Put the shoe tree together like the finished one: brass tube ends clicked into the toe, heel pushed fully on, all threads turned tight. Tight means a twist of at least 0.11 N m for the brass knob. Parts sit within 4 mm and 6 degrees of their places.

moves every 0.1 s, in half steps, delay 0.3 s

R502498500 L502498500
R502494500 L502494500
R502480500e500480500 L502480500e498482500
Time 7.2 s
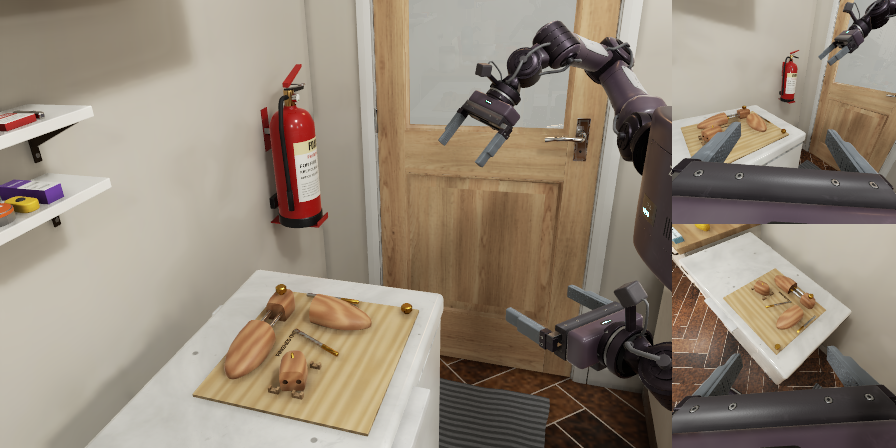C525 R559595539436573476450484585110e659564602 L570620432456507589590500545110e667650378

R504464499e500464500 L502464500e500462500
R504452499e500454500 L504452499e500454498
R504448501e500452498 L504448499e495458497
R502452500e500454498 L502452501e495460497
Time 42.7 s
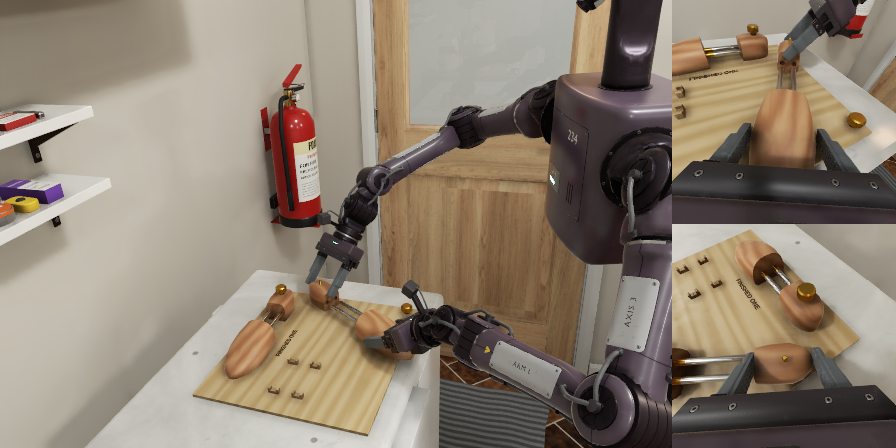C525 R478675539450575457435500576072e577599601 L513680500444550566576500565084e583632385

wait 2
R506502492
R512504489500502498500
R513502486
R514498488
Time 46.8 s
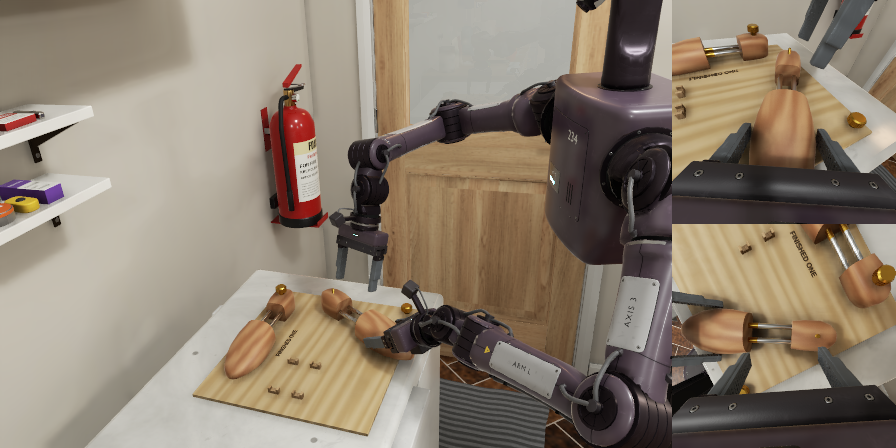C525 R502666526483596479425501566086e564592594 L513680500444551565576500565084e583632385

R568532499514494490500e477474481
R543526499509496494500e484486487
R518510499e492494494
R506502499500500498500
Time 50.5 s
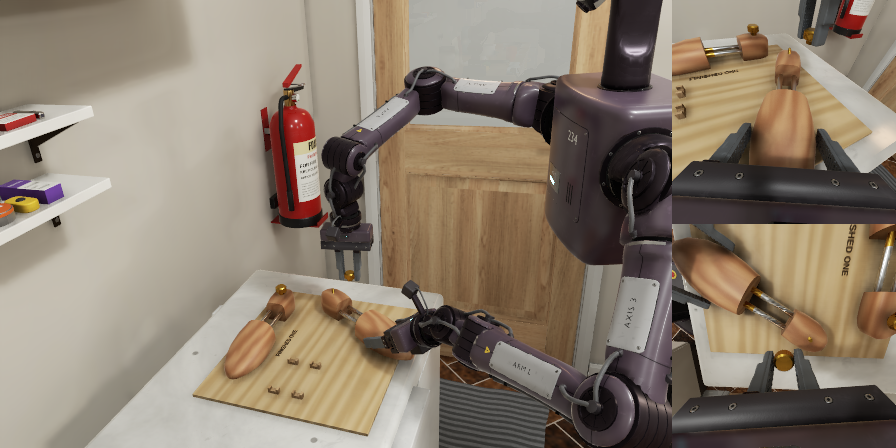C525 R494663531501600499402501518025e547569578 L513680500444550566576500565084e583632385

hold
hold
hold
R504500499
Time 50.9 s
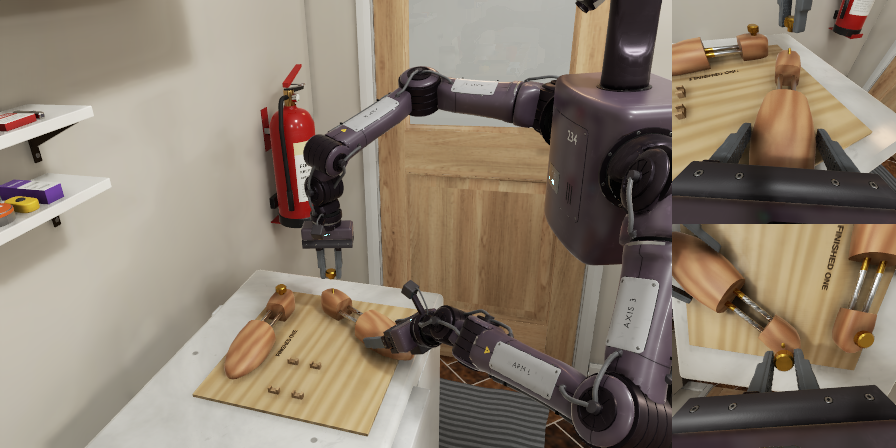C525 R486662531500600500400500508025e543568571 L513680500444550566576500565084e583632385

hold
hold
R504500501
hold
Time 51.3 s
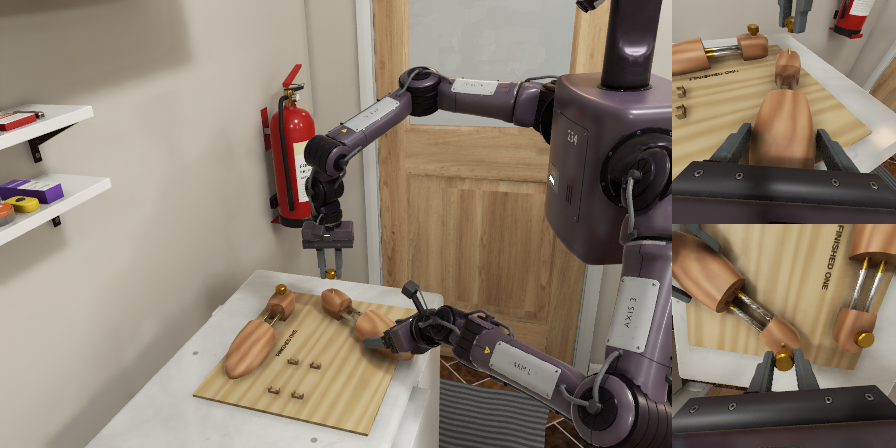C525 R486662531500600500400500508025e543568572 L513680500444550566576500565084e583632385

hold
R502500500
hold
hold
R503508497
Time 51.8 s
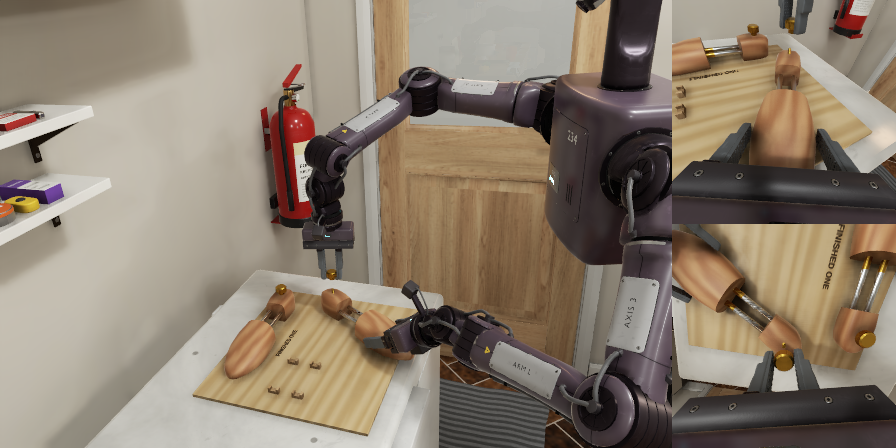C525 R486663531500600500400500508025e544568572 L513680500444550566576500565084e583632385

R503518497
R502522500
R502520500
R504516499
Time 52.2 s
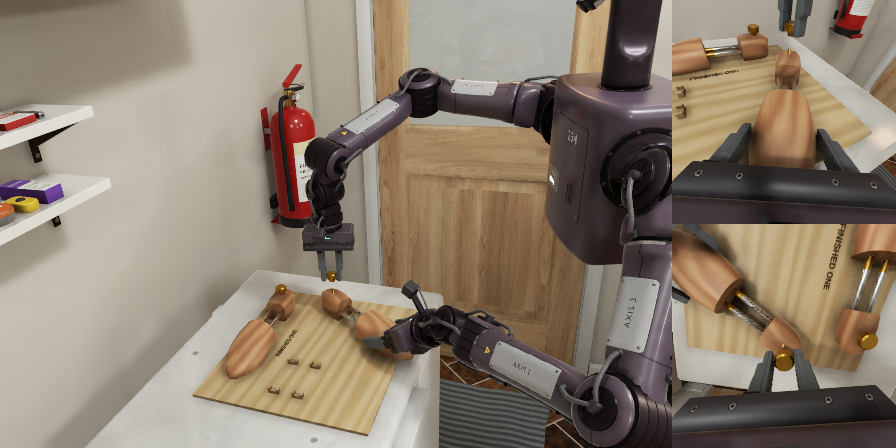C525 R486665531500600500400500508025e543569571 L513680500444550566576500565084e583632385

R502512500
R502510500
R502510500
R502508500
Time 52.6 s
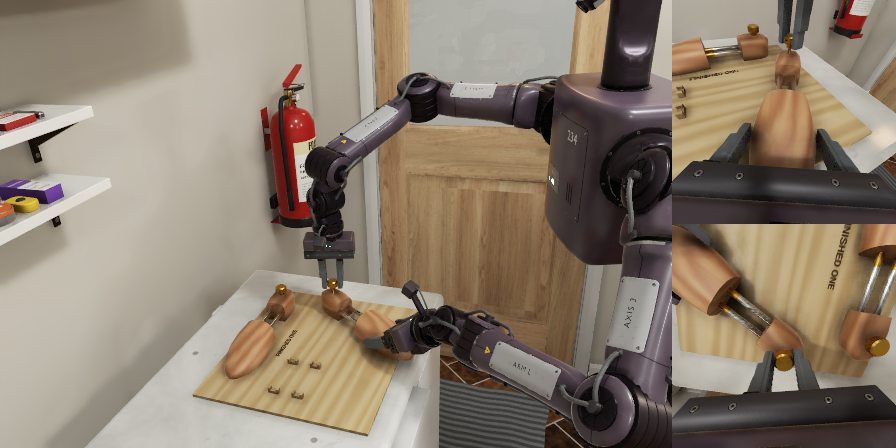C525 R486669531500600500400500508025e543571571 L513680500444550566576500565084e583632385

R504504499500506500500
R502504500500542500500
R502504500500582500500
R502504500500598500500
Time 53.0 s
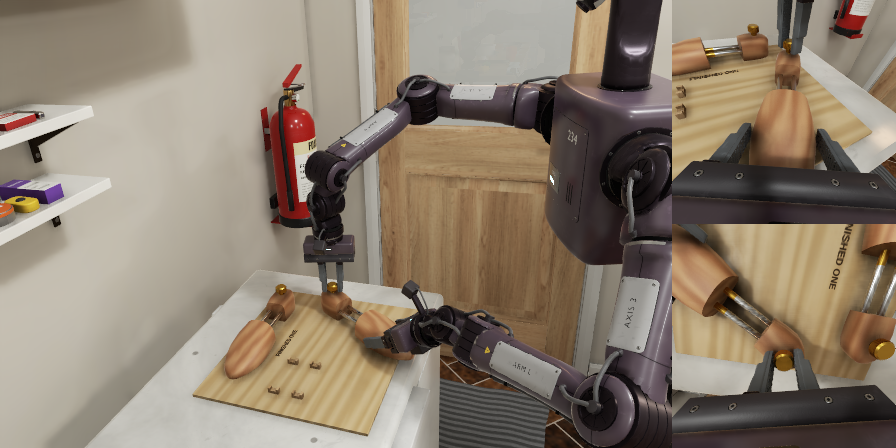C525 R486671531500600500400500509025e542572570 L513680500444550565576500565084e583632385

R504504499500602500500e501512498
R504504499500602500500
R504504499498602500500e498504499
R504504499498602500500
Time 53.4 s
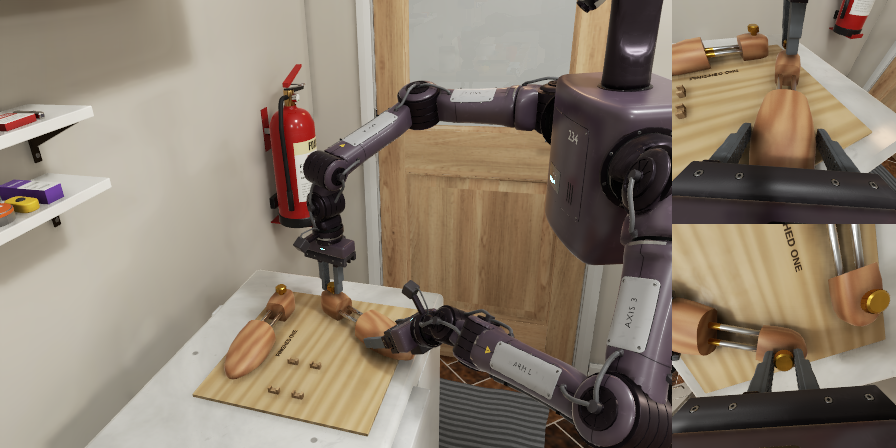C525 R486671531500600500423500563025e543576571 L513680500444550565576500565084e583632385

R504504499500602500500e496500493
R504504499498602500500
R504504499498602500500e500502498
R504504499498602499500
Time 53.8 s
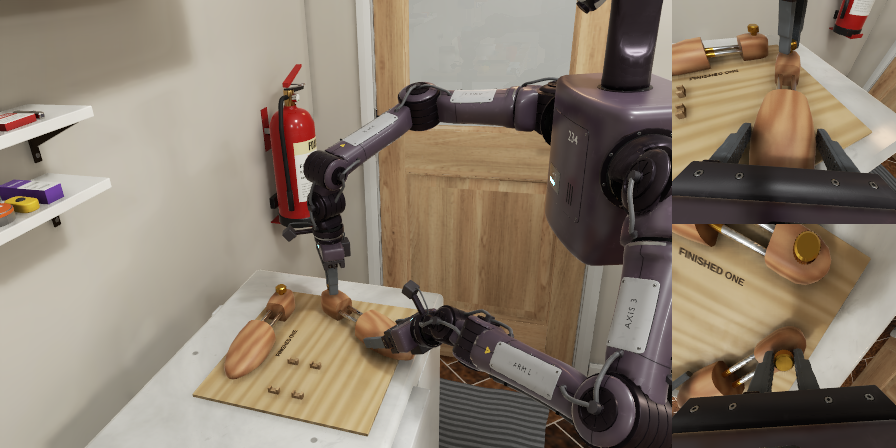C525 R486671531499600500489500599025e543576571 L513680500444550565576500565084e583632385

R504504499500602498500e500506494
R504504499500602500500e496500493
R504504499500602500500
R504504499498602500500e498506499
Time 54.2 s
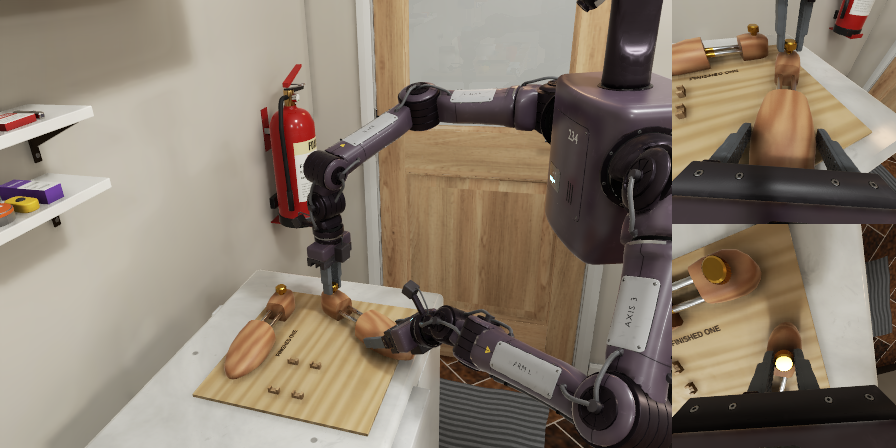C525 R486671531499600500562501579025e543576572 L513680500444550565576500565084e583632385

R503504497498602500500e499498496
R503504497500602500500e494502491
R503504497500602500500e496508493
R503504497498602500500e497506497
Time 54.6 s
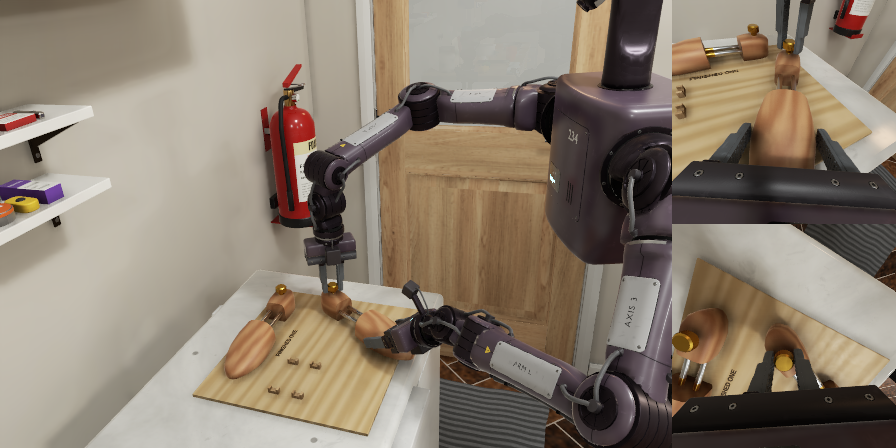C525 R486671531499600500599501513025e543577572 L513680500444550565576500565084e583632385

R504504499498602500500e500504498
R504504499500602500500e496502493
R502504500500602500500e496498491
R502504500498602500500e495502495
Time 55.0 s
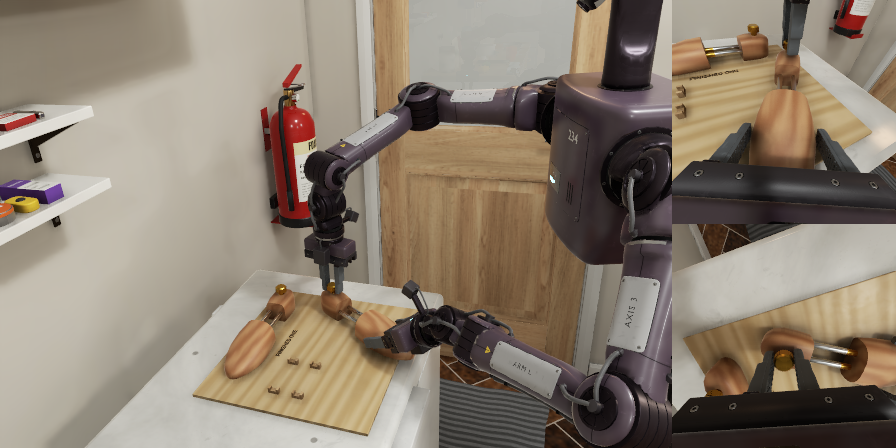C525 R486671531499600500580501440025e543576572 L513680500444550565576500565084e583632385

R502504500500602500500
R502504500500602500500
R502504500498596500500
R502504500498560500500
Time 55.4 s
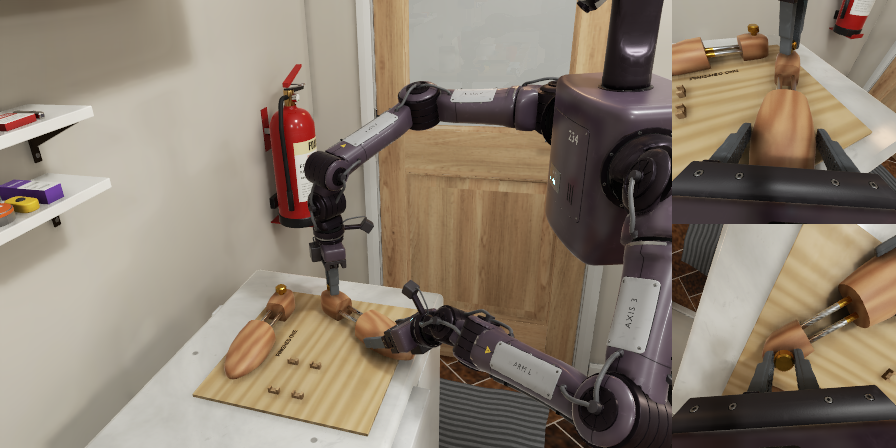C525 R486671531499600500515501401025e543576571 L513680500444550565576500565084e583632385

R502504500500522500500
hold
hold
R502504500500500500510
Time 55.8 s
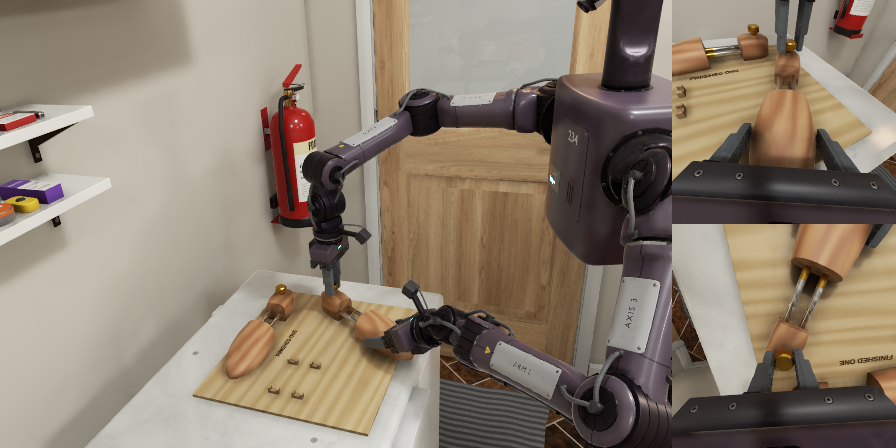C525 R486671531500600500461500408025e543580572 L513680500444550565576500565084e583632385

R502504500500500500508
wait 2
R502500501500492502500
R502496501500456502500e497486497
R502496500500418500500e493466487
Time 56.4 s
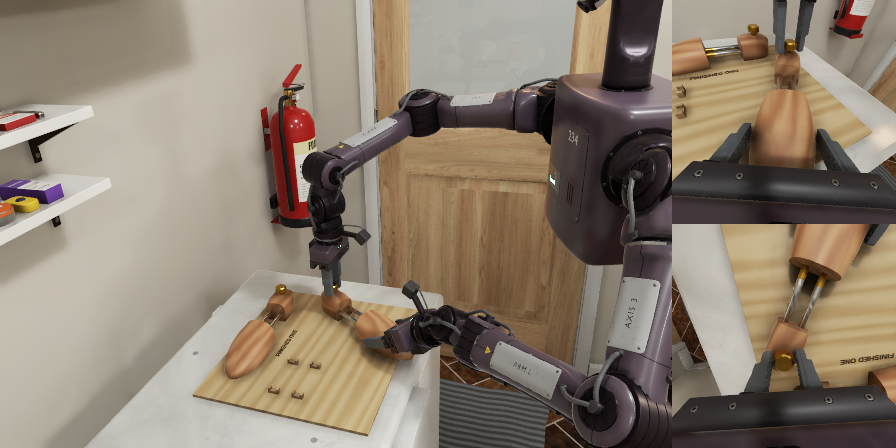C525 R486672531500600501460501408035e543581571 L513680500444550565576500565084e583632385

R503498497500402500500e492460485
R504498499500400500500
R502498501500398500500
R502498500500398500500
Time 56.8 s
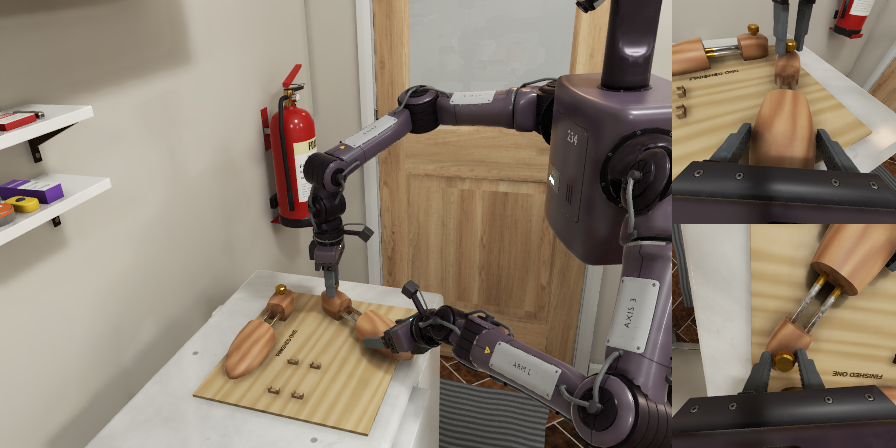C525 R486672531499600500502500400033e543574571 L513680500444550565576500565084e583631385

R502498500502398500500
R502498500502398500500
R502496500500398500500
R502498500500398500500
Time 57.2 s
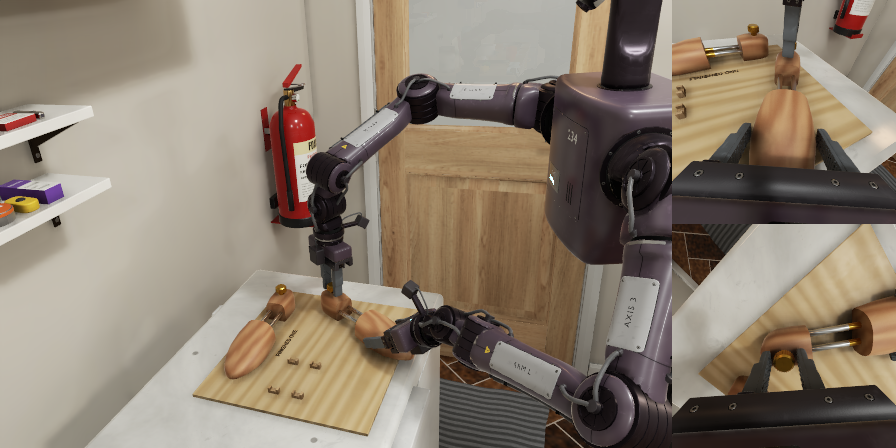C525 R486672531499600500565500424033e542571570 L513680500444550565576500565084e583632385

R504498499500400500500
R504498499500400500500e499492494
R502498500500398502500e500502500
R502498501500398500500e497506495
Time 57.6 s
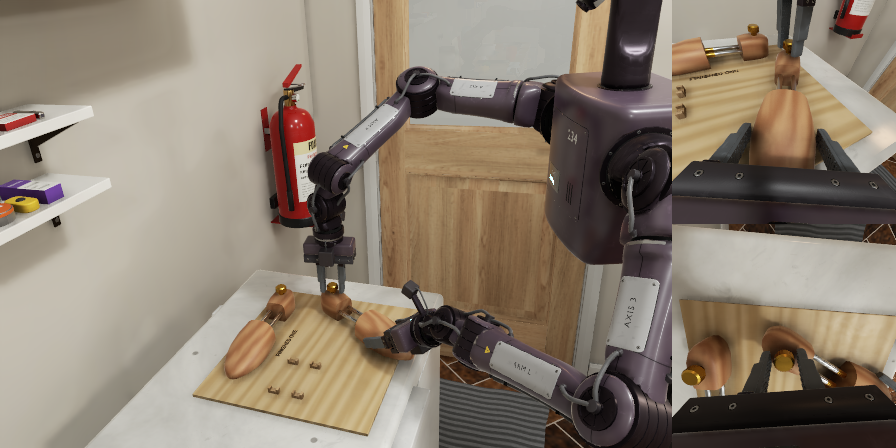C525 R486672531499600500600501492033e542567568 L513680500444550565576500565084e583632385

R502498501500398500500e496506493
R502500500500398500500
R504500499500398500500e496504491
R502496500500398502500e497508495
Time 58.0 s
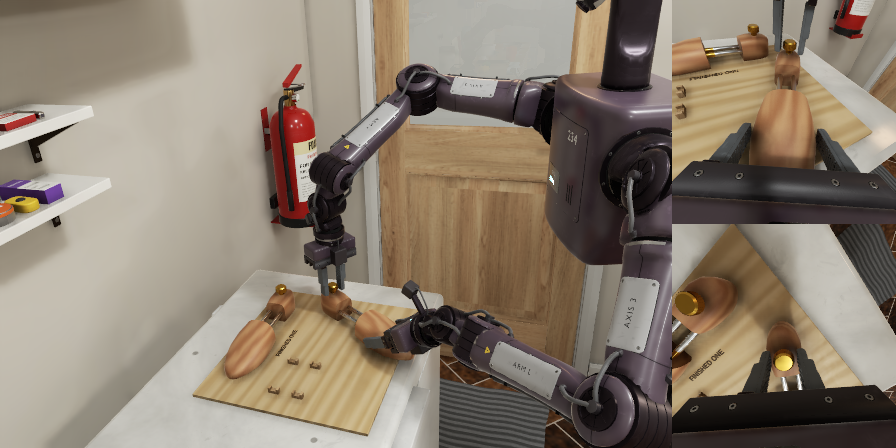C525 R486671531500600499570501572033e542566568 L513680500444550565576500565084e583631385

R504498501500398502500
R504498499500398500500e499500496
R502498500500398500500e497514495
R500498500500400500500
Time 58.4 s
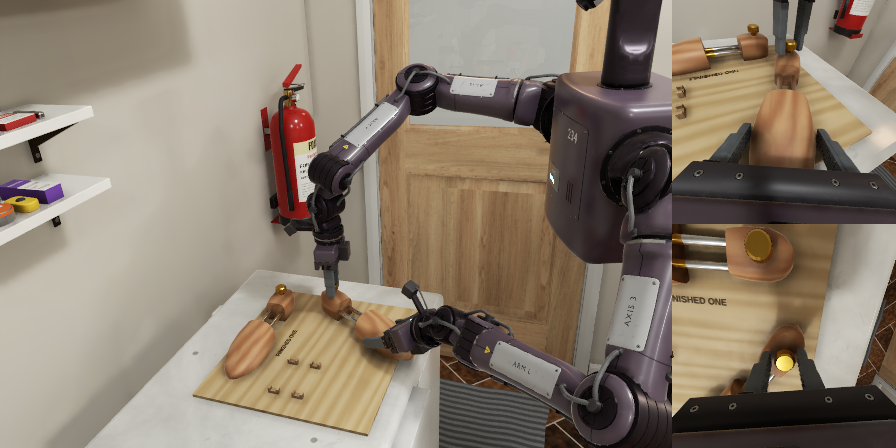C525 R486671531500600500498500600033e542565567 L513680500444550566576500565084e583631385

R502498501500400500500e496504491
R504498499502398500500
R504498501500398500500e496504493
R502496500500404500500e498514500
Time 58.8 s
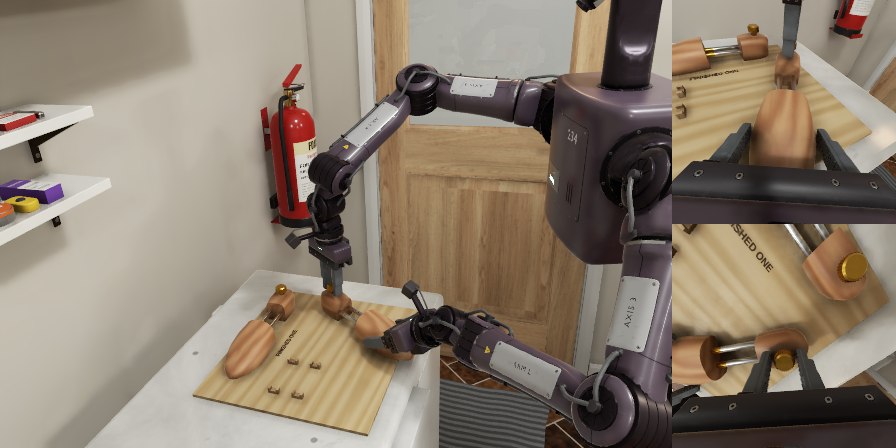C525 R486671531500600500428500570033e542566567 L513680500444550566576500565084e583632385

R502500501500442500500
R502500501500480500500
hold
hold
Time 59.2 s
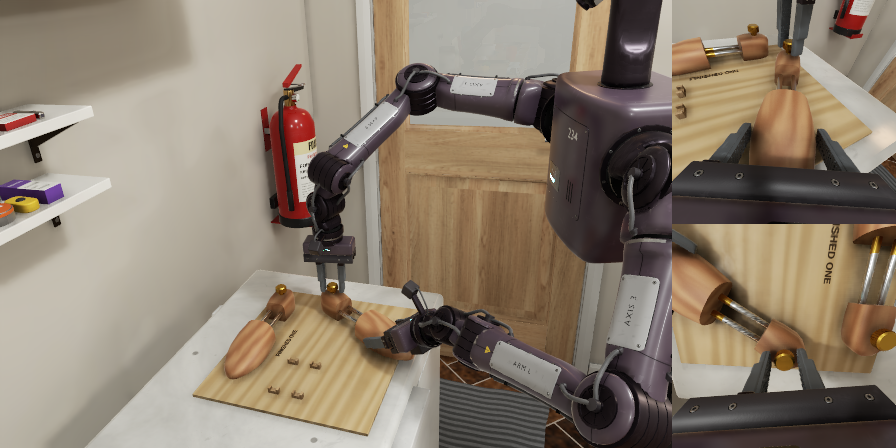C525 R486671531500600500401500510033e542566567 L513680500444550566576500565084e583631385

hold
R502498500
hold
R502496500
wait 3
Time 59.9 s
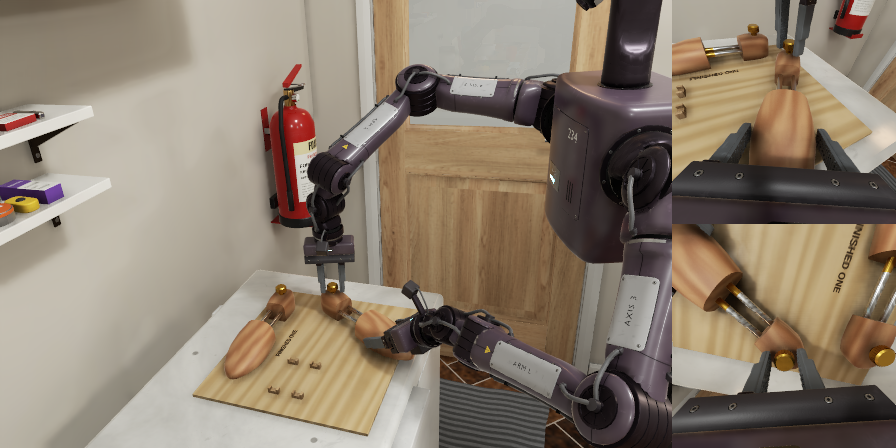C525 R486671531500600500400500502033e542566567 L513680500444550565576500565084e583631385

R502498501500500502467
hold
hold
hold
hold
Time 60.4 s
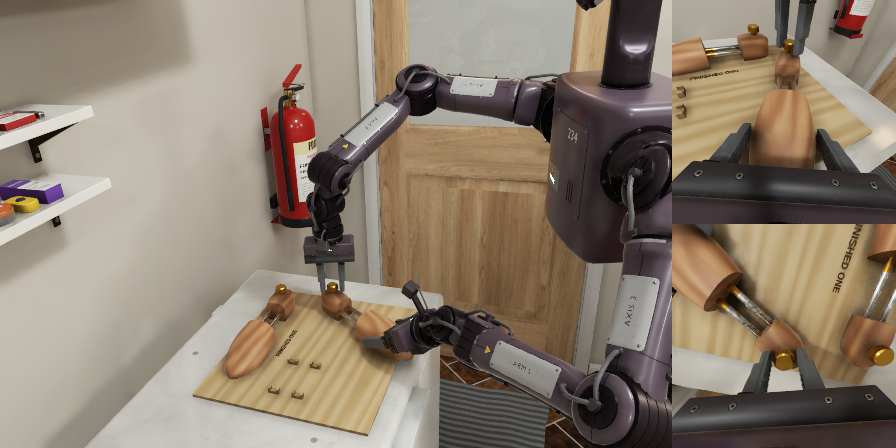C525 R486671531500600500400500502033e542566567 L513680500444550565576500565084e583631385

hold
R502500500500524500500
R502500500500566500500
R502500500498592500500
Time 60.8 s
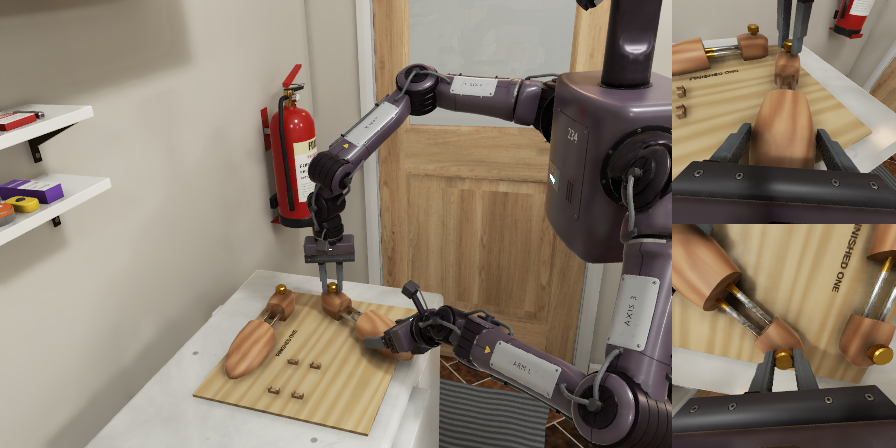C525 R486671531500600500400500502024e542566568 L513680500444550565576500565084e583631385

R502500500498600500500
R502500500500602500500
R502500500500602500500
R502500500498602500500
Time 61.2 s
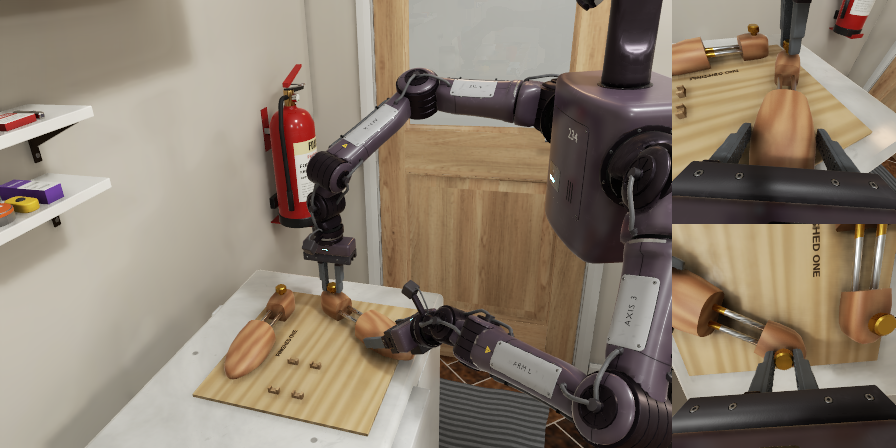C525 R486671531500600500410500543024e542569569 L513680500444550565576500565084e583631385

R502500500498602500500
R502500500500602500500e499510496
R502500500500602502500
R502500500500600502500e497500497
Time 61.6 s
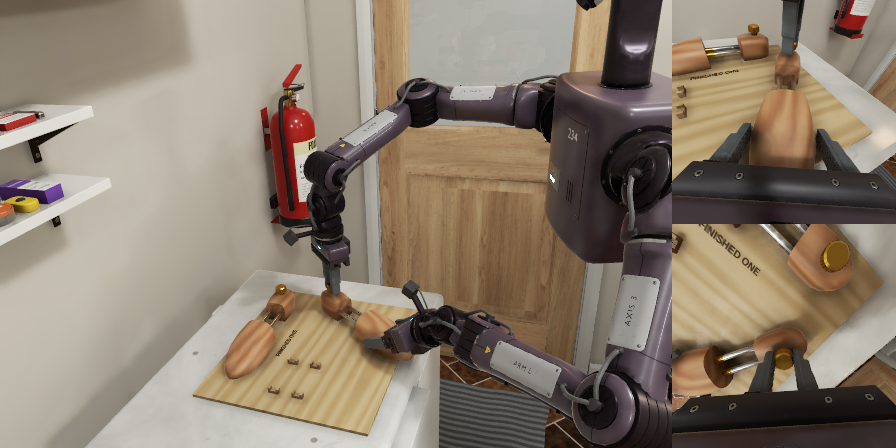C525 R486671531500600500466500594024e543575571 L513680500443550565576500565084e583631385

R502500500498600500500
R502500500498602500500e497498497
R502500500500602500500
R502500500500602502500e495500495
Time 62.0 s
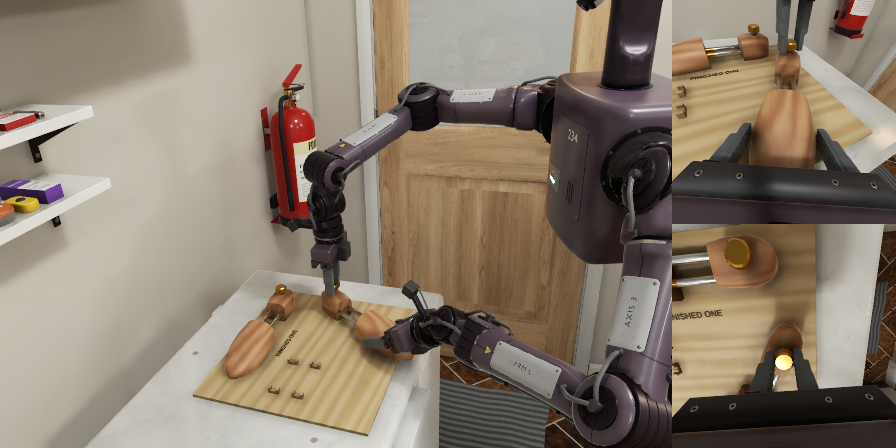C525 R486671531500600500551500586024e543577572 L513680500443550565576500565084e583632385

R502500500500602502500
R502500500500600500500e496502493
R502500500500602500500e498500492
R502500500500602502500e494498493
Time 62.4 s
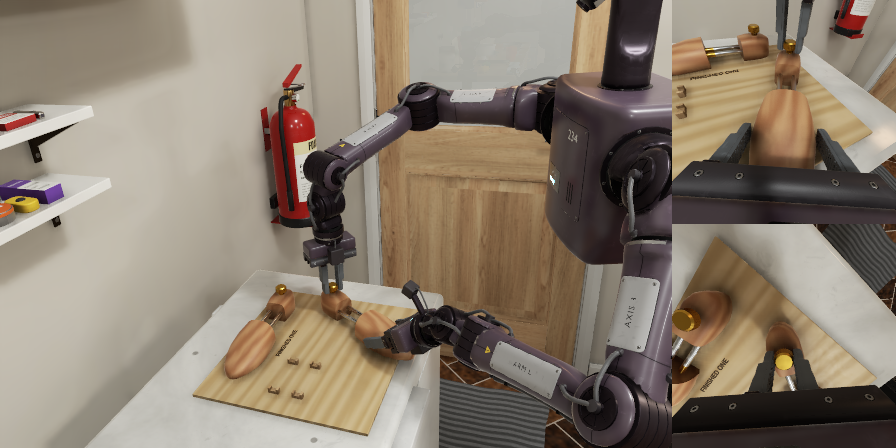C525 R486671531499600500597501525024e543577572 L513680500443550565576500565084e583632385

R502500500500602502500
R502500500500602500500e498500492
R502500501498602500500
R502500500500600502500e499498494
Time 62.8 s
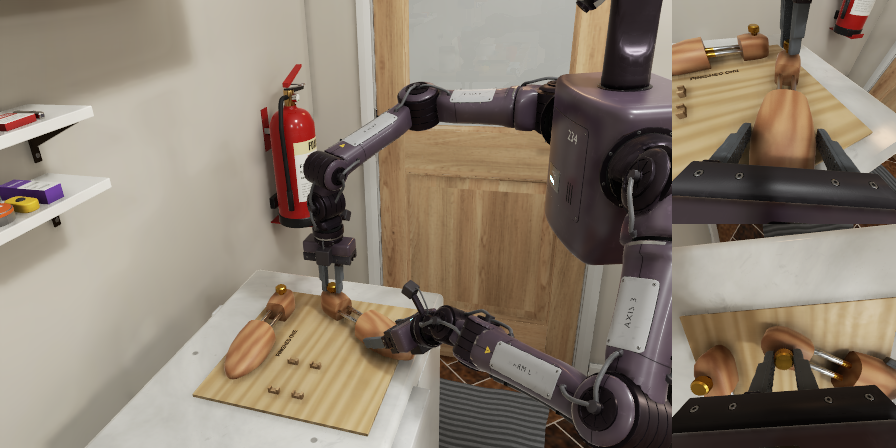C525 R486671531499600500586501449023e543577571 L513680500443550565576500565084e583632385

R504500499500602500500
R504500499500602500500e499510494
R504500499500602500500
R504500499500578500500
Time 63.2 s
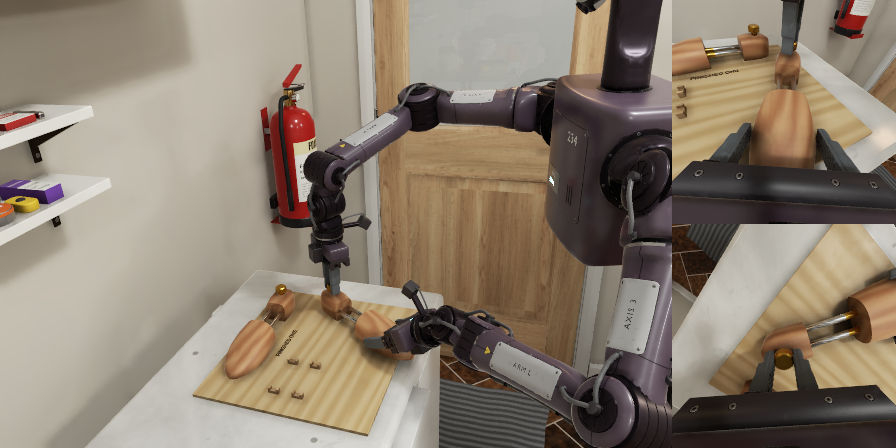C525 R486671531499600501526501403023e543577571 L513680500444550565576500565084e583631385

R504500499500536500500
hold
hold
R504500499500500500510
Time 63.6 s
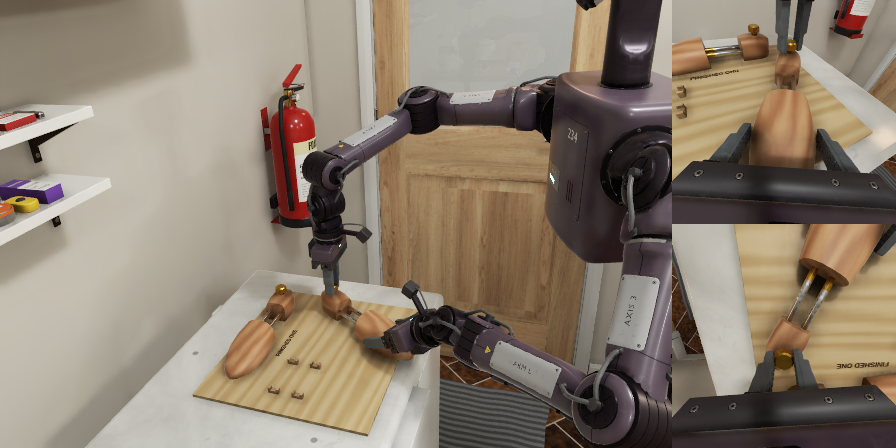C525 R486671531499600501465501406023e543579572 L513680500443550565576500565084e583631385

hold
hold
hold
R500498500500492500500
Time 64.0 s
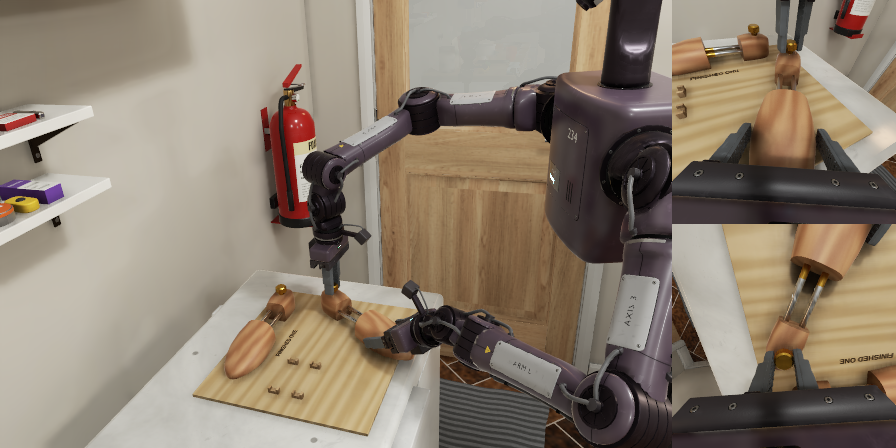C525 R486671531499600501461500408029e544579572 L513680500444550565576500565084e583631385

R500498500500456500500
R502498500500418500500e491468488
R504498501500400500500
R502496501500398500500e494472491
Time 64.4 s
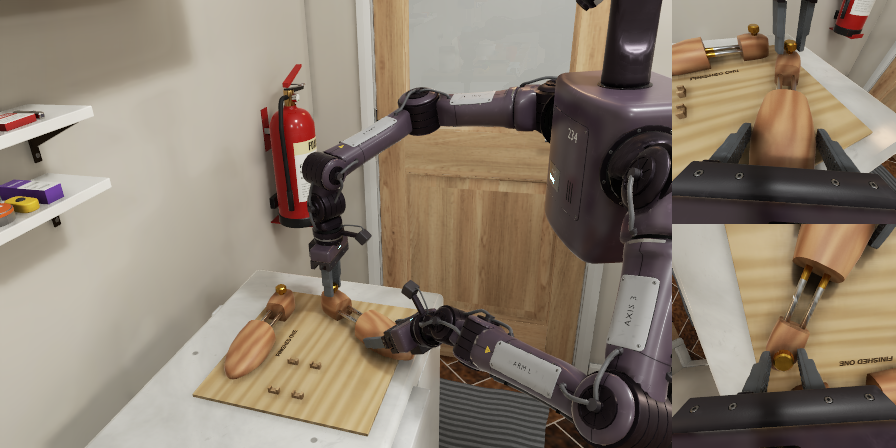C525 R486671531500600501468500405033e543579572 L513680500444550565576500565084e583631385

R502498500500398500500
R502498500502398500500
R504498499502398500500
R502498500500398500500
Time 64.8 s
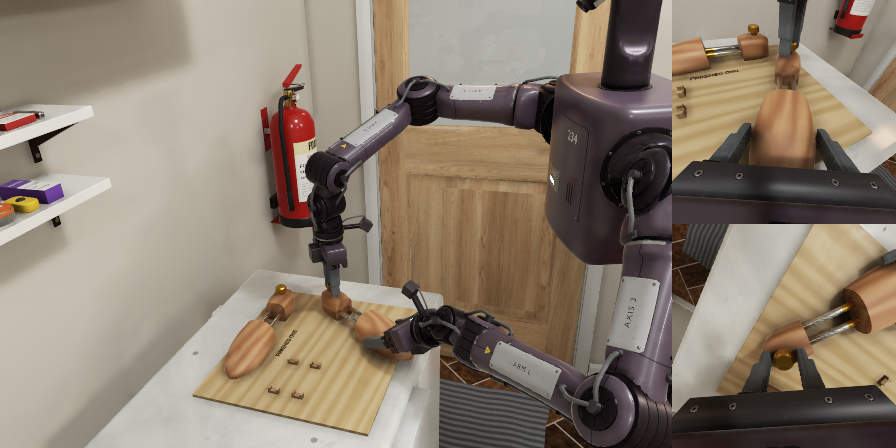C525 R486671531499600500550500413033e542572570 L513680500444550565576500565084e583632385

R502498501500398500500
R502498500500398500500
R502498500500400500500
R502498500500400500500e499494496
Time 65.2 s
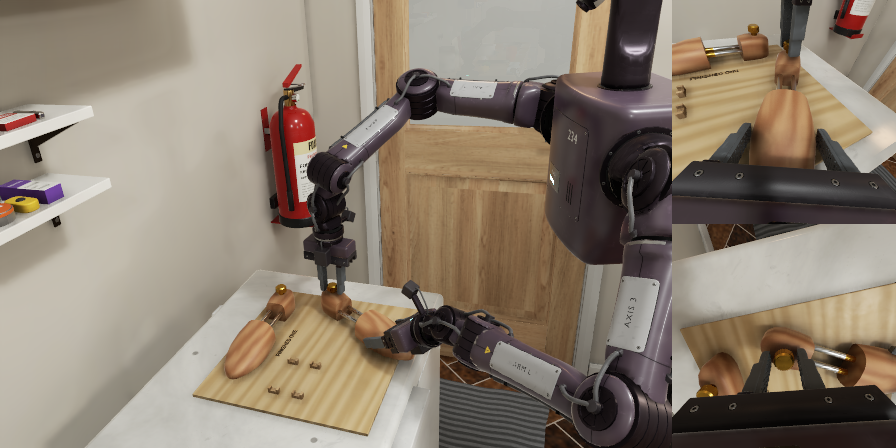C525 R486671531499600500594501465033e542569569 L513680500444550565576500565084e583632385

R504498499500398500500e500504500
R504500501500398500500
R502498500500398500500e497504495
R502498500500398502500e498510499
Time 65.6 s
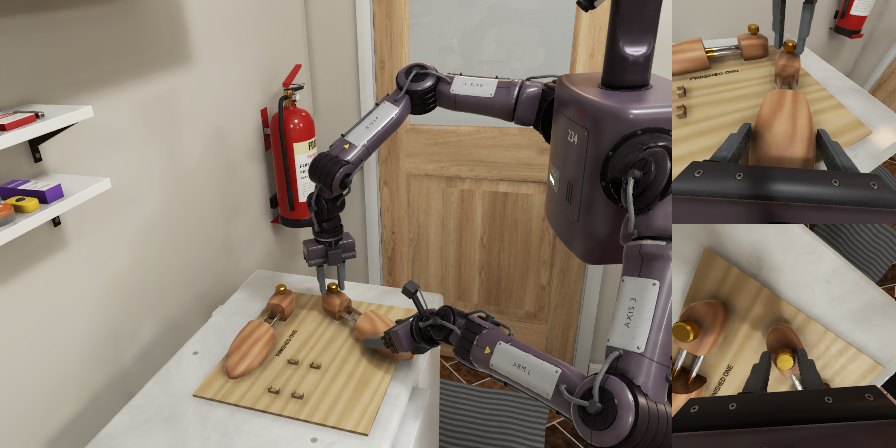C525 R486671531500600500591501541033e542565567 L513680500444550565576500565084e583632385

R502500501500398500500e497506495
R502498501500398500500e496506493
R502498500500398500500
R504500499500398500500e499498494
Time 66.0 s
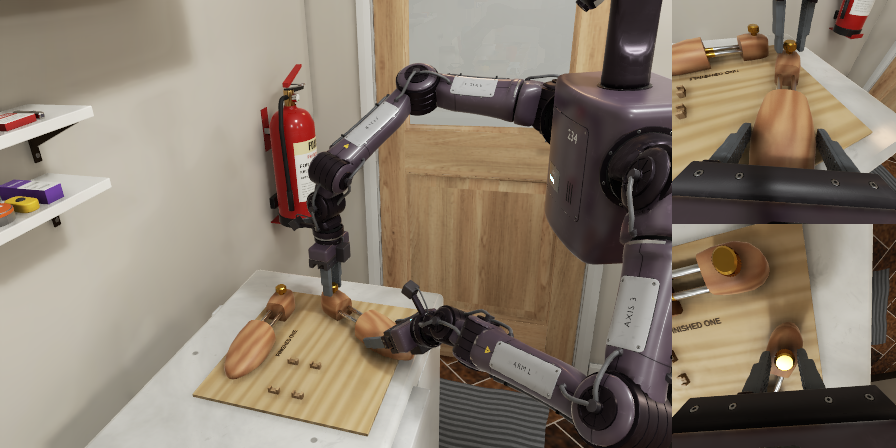C525 R486671531500600500526500597033e542566567 L513680500444550565576500565084e583631385

R504498499500398502500e500504498
R502498500500398502500e497508495
R502496500500398500500e497506495
R502498501500400500500e496506491
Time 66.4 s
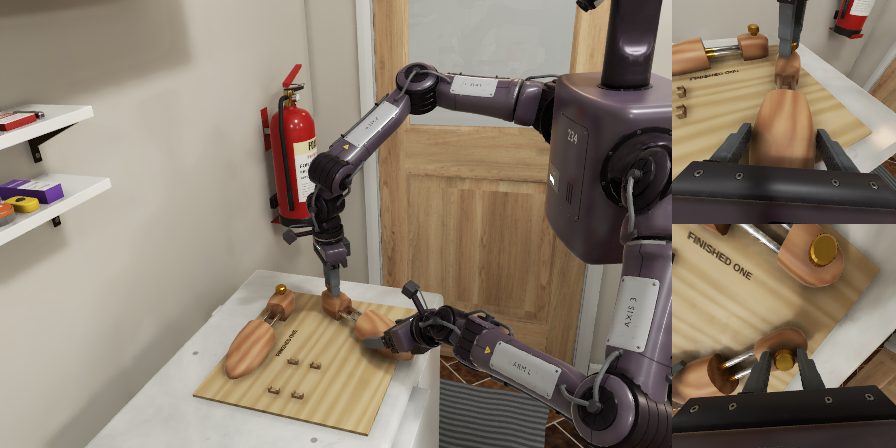C525 R486671531500600500459500591033e542565567 L513680500444550565576500565084e583632385

R502500501500398500500e495502489
R502498500500398500500e496504491
R504498499500398500500
R504498501500406500500
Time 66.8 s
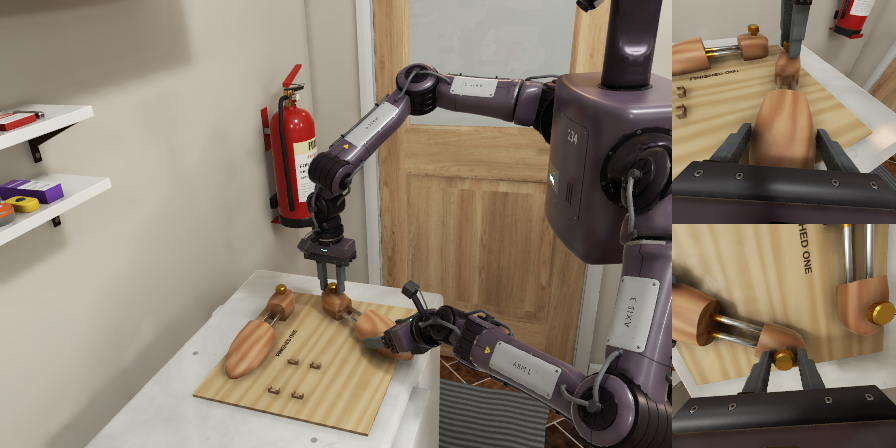C525 R486671531500600500403500526033e542565567 L513680500444550565576500565084e583631385

R502498500500442502500
R502498500500480500500
hold
hold
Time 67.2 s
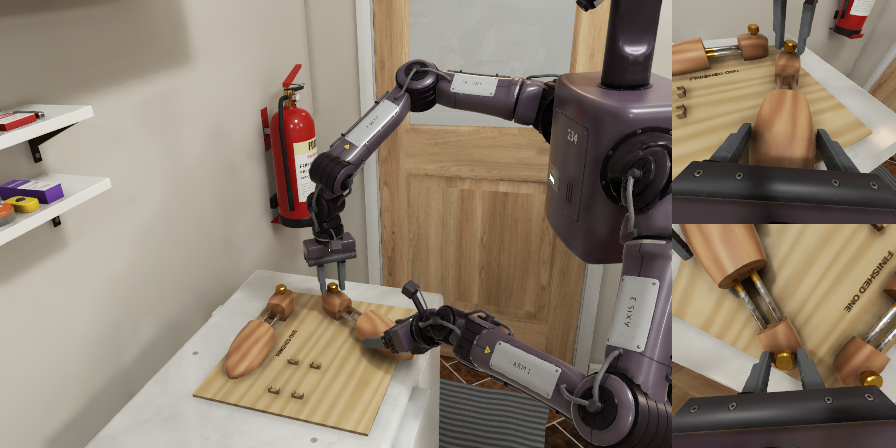C525 R486671531500600500406500465033e541564566 L513680500444550565576500565084e583632385

R502500500500500502467
hold
hold
hold
